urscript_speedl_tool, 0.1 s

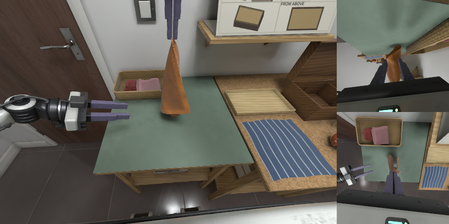R 10 119 364, 0 100 0, 100 0 -5, 2. L -160 356 304, 86 39 31, -34 1 94, 40. Base. Head -5 50. Camera 1275, 0 77 64, 100 0 0

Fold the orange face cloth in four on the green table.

speedl(in_tool([0.000, 0.000, 0.000, 0.00, 0.00, 0.00]), a=5) # right
rq_move(255) # right
speedl(in_tool([0.000, 0.000, 0.000, 0.00, 0.00, 0.00]), a=5) # left
rq_move(174) # left
set_base([0.000, 0.000, 0.00])
set_head([0.00, 0.00])
